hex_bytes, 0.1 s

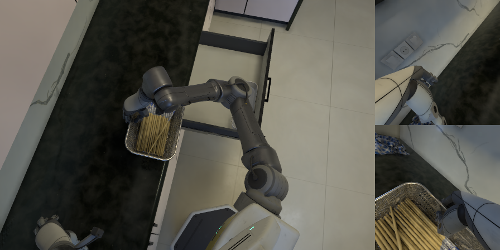R -173 1027 418, 13 99 -10, -99 12 -10, 0, tips 23 67 117, 25 79 137, 7 74 135, -12 69 132. L -324 865 15, 0 100 0, 83 0 -56, 104, tips 9 10 133, 25 -112 135, 6 -113 135, -11 -113 131. Base. Camera 2004, 0 93 36, 100 0 0

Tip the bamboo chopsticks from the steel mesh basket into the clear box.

74370680E7D67F77FDFFF800800800800800800800800800800800800800800800800800800000800800800800800800800800800800800800800800800
